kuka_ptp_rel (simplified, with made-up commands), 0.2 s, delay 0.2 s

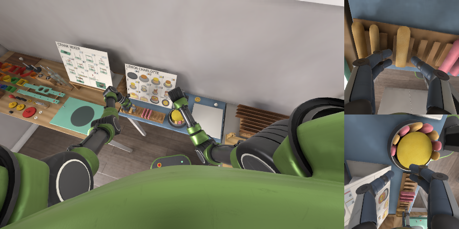R joints -20 4 102 -19 -74 -149, 522 -93 154, -5 1 -100, -98 18 5, 32, tips 0 -25 145, 12 24 147, -12 24 147. L joints 13 33 39 32 -96 52, 594 279 34, 0 0 -100, -36 -93 0, 40, tips 0 29 146, 12 -29 147, -12 -28 146. Torso joints 770. Base. Camera 95 -7 933, 41 -6 -91, -14 -99 0

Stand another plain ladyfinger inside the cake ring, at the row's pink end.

R: GRIP(31.3)
L: GRIP(29.2)
L: SET_thumb({thumb_x 0.0, thumb_y -3.1, thumb_z 0.0})
L: SET_index({index_x 0.0, index_y 2.9, index_z 0.0})
L: SET_middle({middle_x 0.0, middle_y 2.1, middle_z 0.5})
